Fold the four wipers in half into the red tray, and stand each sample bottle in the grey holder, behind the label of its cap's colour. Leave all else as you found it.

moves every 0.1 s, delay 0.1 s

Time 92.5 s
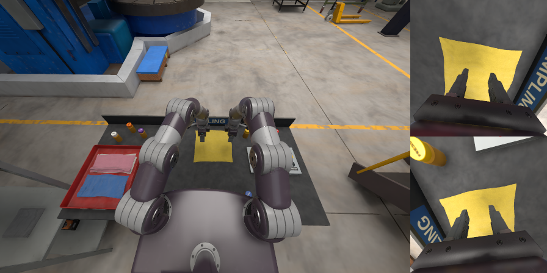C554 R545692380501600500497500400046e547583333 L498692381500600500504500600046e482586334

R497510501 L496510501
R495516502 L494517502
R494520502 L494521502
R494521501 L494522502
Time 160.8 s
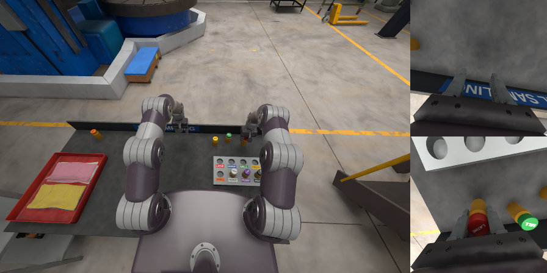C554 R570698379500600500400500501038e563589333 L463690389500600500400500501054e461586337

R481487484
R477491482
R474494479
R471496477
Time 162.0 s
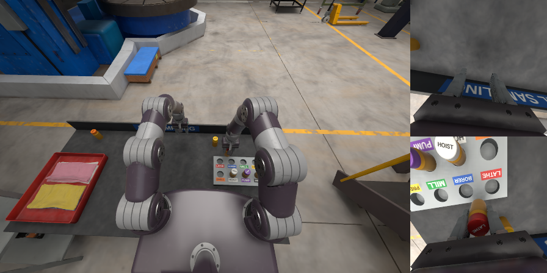C554 R537695353500600499400500501038e541574323 L463690389500600500400500501054e461586337

R476504480
R479506483
R487510489
R494512494
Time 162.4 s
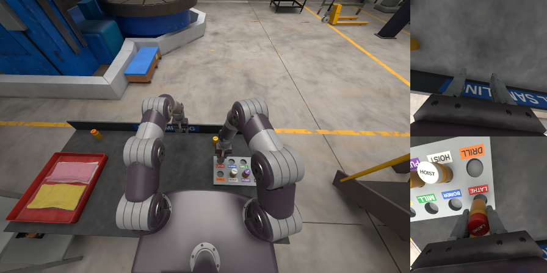C554 R529698346501600499400501501038e535576322 L463690389500600500400500501054e461586337

R498507498
hold
hold
hold
hold
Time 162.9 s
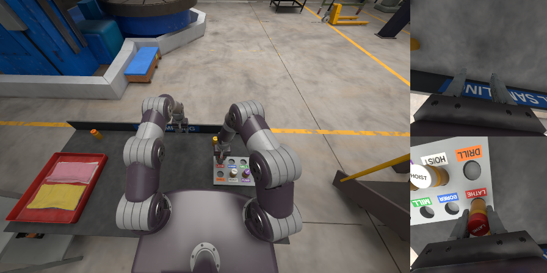C554 R528700346500600499400500501038e534577323 L463690389500600500400500501054e461586337

R501501500
R501502500
R501502499
R500503499
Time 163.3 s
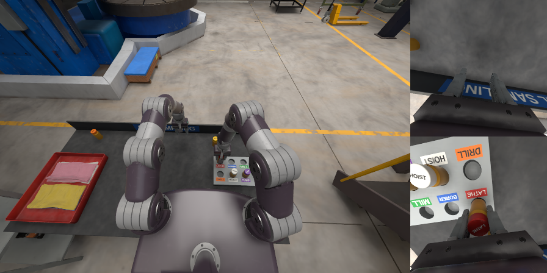C554 R528701346500600499400500501038e534578323 L463690389500600500400500501054e461586337

R500504499
R500504499
R500504499
R500504499
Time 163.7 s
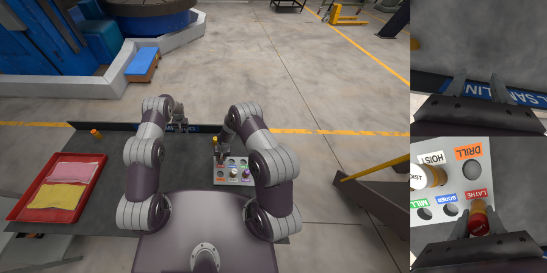C554 R528703346500600499400500501038e534580324 L463690389500600500400500501054e461586337

R501504499
R501504499
R500504499
R500504499
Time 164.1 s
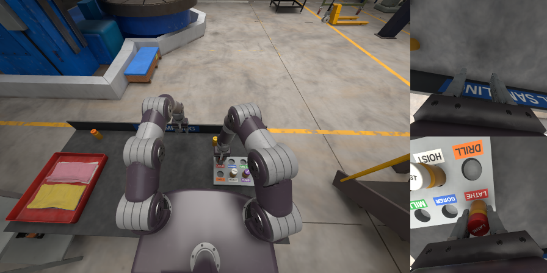C554 R528705346500600499400500501038e534582325 L463690389500600500400500501054e461586337

R500504499
R500504499
R500504499
R501504499
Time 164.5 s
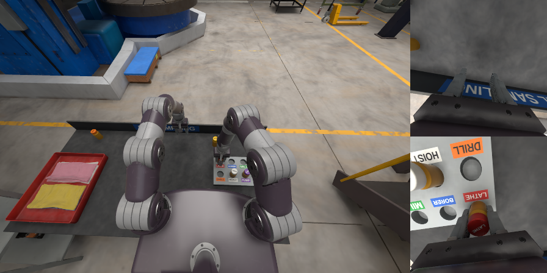C554 R528708346500600499400500501038e533584325 L463690389500600500400500501054e461586337

R501504499
R500499499
hold
hold
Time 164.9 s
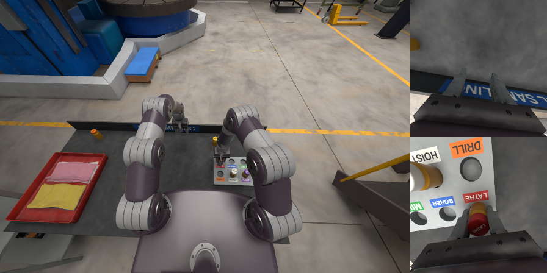C554 R528708346500600499400500501038e533584325 L463690389500600500400500501054e461586337

hold
hold
hold
R501499499500500500524
hold
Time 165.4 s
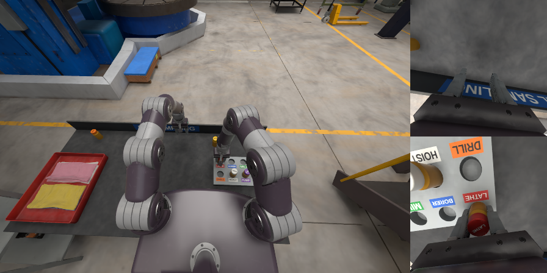C554 R528708346500600499400500501043e534584325 L463690389500600500400500501054e461586337

R500499499
hold
hold
hold
R500492499
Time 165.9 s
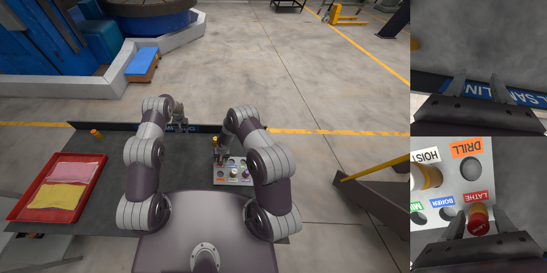C554 R528708346500600499400500501062e533584325 L463690389500600500400500501054e461586337

R501483499
R501475499
R500471501
R499469506
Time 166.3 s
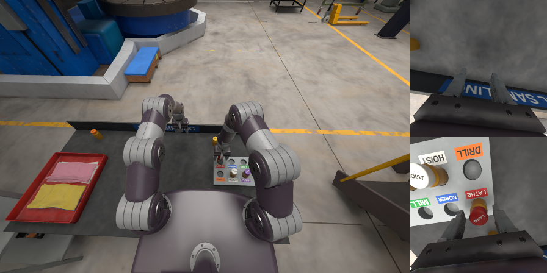C554 R528698346500600499400500501062e534576322 L463690389500600500400500501054e461586337

R498471513
R497480521
R495489529
R494494534
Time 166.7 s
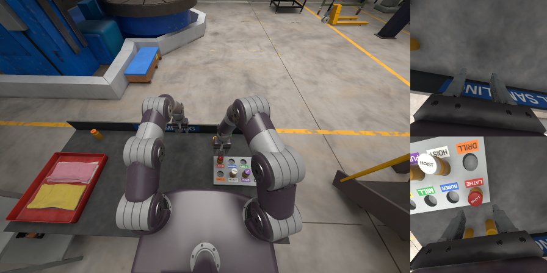C554 R527690356500600499400500501062e535572322 L463690389500600500400500501054e461586337

R494496536
R495499535
R495501534
R495504531
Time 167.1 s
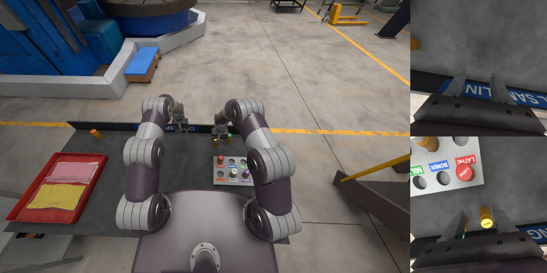C554 R524689373500600498400500501062e535579327 L463690389500600500400500501054e461586337

R496505528501500501500
R497506522
R497505517
R498502509
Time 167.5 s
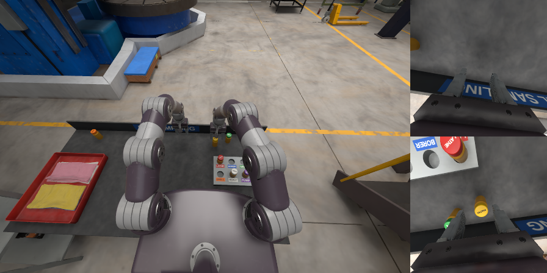C554 R522692382499600499400499501062e534588332 L463690389500600500400500501054e461586337

hold
hold
hold
hold
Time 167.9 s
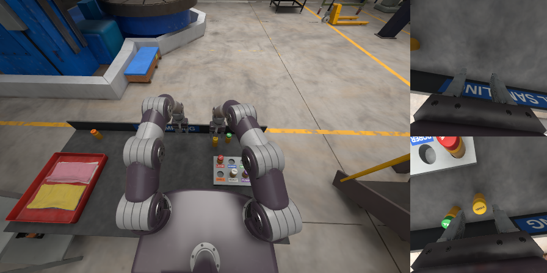C554 R522692382499600499400499501062e534589332 L463690389500600500400500501054e461586337

R501504500
R500509500
R500514500500501499500
R500518500
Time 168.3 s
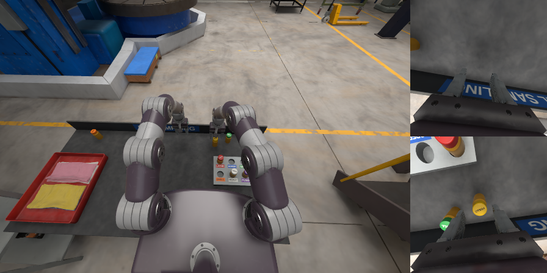C554 R522696383500600499400500502062e534592333 L463690389500600500400500501054e461586337

R500519500501500500500
R500519500
R501520498
R501519499
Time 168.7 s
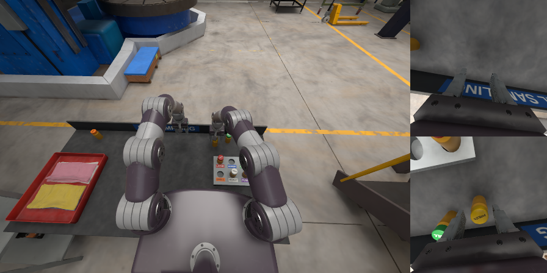C554 R522705383500600499400500502062e533600334 L463690389500600500400500501054e461586337

R500515499
R500511499
hold
hold
